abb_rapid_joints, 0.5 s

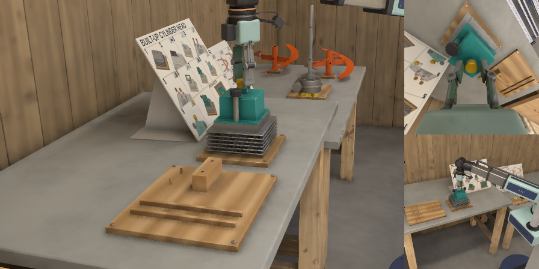R joints -41 99 114 114 0 -99 -4, 562 447 168, 0 0 -100, -71 70 0, 36. Torso joints 604. Base. Camera 209 1633 446, 34 -88 -32, -94 -35 -4
MoveAbsJ [-41.1,99.5,114.4,114.4,-0.1,-99.5,-4.5], vmax, fine, tool0;
g_MoveTo 35.5;
Set_torso [604.0];
Set_base [0.0,0.0,0.0];

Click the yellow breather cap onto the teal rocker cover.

MoveAbsJ [-41.1,106.2,123.7,123.7,-0.1,-106.2,-4.5], vmax, fine, tool0;
g_MoveTo 95.5;
Set_base [0.0,-0.2,0.0];
